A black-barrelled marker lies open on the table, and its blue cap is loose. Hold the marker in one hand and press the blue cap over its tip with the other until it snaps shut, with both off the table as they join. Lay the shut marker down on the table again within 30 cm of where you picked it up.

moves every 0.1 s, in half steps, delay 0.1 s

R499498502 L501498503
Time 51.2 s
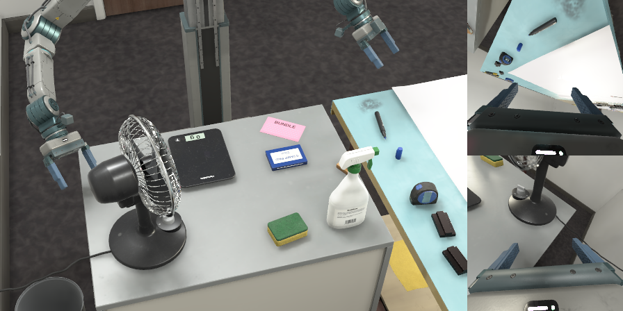C546 R392826547547561436443466425110e349787670 L618806648557563448557515581110e624765759

L499500502499498502500
L499502502497494505460
L500508500494486511460
L501516498493478517460
L501522498489472524460
L501526498488466527475
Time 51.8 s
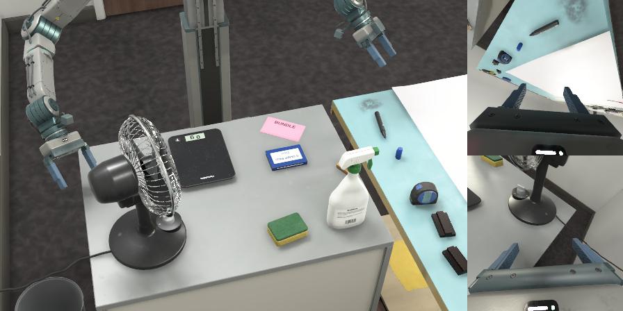C546 R392826546547561436443466425110e349787670 L618807648557565450552519584070e622769759

L501528498487464529500
L500530496486462531500
R501496503 L500530496487462532500
L500530496487460532500
L500530496487460532500
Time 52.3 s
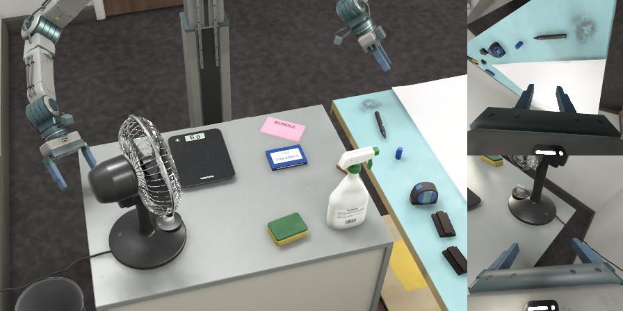C546 R392826546547561436443466425110e349787670 L619813647555572458524535591045e615780756

L499530497486462531500
L498530495486462531500
L497530496486462531500
L498530495486462531500
L500530496487462532500
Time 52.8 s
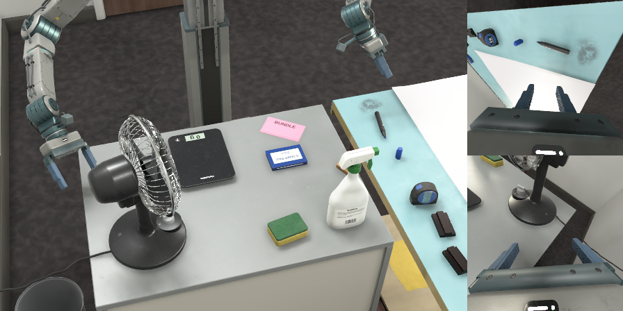C546 R392826547547561436443466425110e349787670 L618819646549579464494544589045e612786753

L498528495487462532500
L498528495487460532500
L498528495486460531500
L498530495486460531500
L498528495486462531500
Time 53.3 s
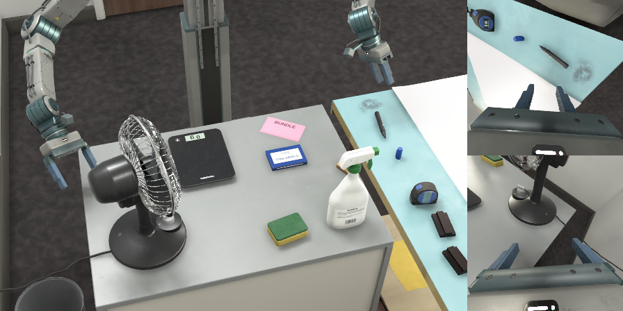C546 R392826547547561436443466425110e349787670 L618826644539587469457547577045e611788750

L497528494486462531500
L497528494486462531500
L498528492487462532500
L498528492487462532500
L499526493487462532500
